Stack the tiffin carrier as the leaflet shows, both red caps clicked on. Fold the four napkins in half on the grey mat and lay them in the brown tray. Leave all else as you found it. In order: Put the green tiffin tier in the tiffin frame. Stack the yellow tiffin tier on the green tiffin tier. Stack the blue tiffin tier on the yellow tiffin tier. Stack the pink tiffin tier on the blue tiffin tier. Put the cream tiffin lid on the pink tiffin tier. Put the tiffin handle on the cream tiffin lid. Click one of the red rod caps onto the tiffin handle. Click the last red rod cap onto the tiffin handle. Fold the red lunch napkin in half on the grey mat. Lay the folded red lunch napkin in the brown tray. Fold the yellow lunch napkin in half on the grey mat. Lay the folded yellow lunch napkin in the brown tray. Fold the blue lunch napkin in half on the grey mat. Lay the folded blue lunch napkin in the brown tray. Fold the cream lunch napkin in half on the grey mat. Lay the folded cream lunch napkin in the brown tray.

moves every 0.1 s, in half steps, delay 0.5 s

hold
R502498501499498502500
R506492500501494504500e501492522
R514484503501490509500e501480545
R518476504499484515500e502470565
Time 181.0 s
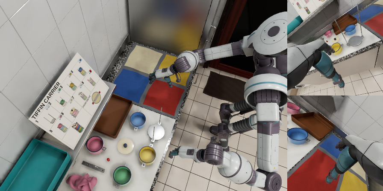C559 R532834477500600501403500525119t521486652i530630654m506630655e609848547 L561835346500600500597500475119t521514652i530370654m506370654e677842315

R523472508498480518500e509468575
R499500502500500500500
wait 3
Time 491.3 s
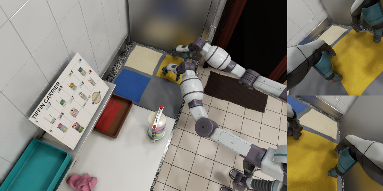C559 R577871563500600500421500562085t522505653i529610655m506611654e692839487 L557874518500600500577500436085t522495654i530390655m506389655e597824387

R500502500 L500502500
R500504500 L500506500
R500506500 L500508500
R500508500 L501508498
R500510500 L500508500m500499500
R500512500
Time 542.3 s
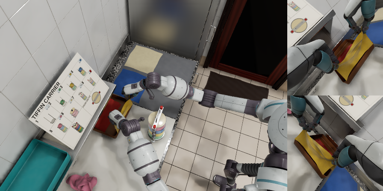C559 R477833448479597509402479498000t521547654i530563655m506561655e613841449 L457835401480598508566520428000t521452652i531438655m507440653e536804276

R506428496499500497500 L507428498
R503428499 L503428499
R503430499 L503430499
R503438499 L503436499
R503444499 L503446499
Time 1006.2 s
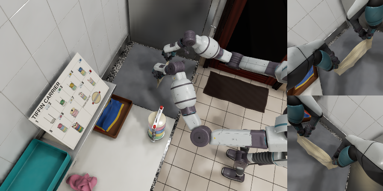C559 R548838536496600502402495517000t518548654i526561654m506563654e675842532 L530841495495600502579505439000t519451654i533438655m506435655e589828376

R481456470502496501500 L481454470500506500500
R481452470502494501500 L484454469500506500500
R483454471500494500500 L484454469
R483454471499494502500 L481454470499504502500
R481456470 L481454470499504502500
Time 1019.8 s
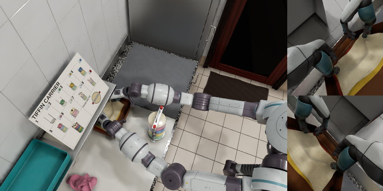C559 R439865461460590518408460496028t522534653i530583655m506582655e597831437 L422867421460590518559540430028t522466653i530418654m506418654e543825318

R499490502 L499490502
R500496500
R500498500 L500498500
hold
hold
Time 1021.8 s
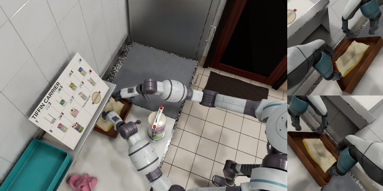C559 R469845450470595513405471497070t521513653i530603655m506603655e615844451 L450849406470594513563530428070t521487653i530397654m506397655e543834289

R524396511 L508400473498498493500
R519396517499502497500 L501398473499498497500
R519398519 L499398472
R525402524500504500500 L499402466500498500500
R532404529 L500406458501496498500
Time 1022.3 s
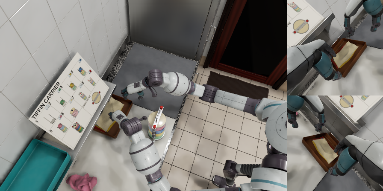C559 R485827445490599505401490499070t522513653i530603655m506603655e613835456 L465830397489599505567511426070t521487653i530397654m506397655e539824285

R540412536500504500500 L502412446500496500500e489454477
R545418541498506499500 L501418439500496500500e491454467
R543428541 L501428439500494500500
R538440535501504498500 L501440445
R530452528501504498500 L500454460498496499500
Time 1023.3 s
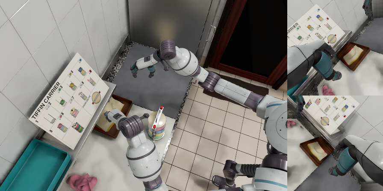C559 R502782459492600504400492504070t522513653i530603655m506603655e610811466 L466785376491600504571509430070t521487653i530397654m506397655e533802277

hold
hold
hold
hold
hold
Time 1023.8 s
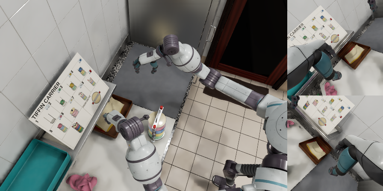C559 R505778461492600504400492506070t522513653i530603655m506603655e611808468 L466781372491600503572508431070t521487653i530397654m506397655e533800275

hold
hold
hold
hold
hold
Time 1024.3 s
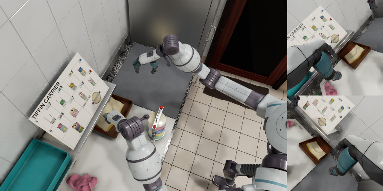C559 R505778461492600504400492506070t522513653i530603655m506603655e611808468 L466781372491600503572508431070t521487653i530397654m506397655e533800275

hold
hold
hold
hold
hold
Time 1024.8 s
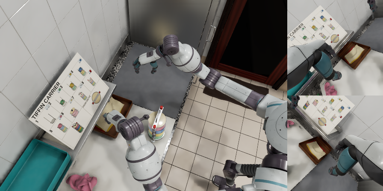C559 R505778461492600504400492506070t522513653i530603655m506603655e611808468 L466781372491600503572508431070t521487653i530397654m506397655e533800275

done
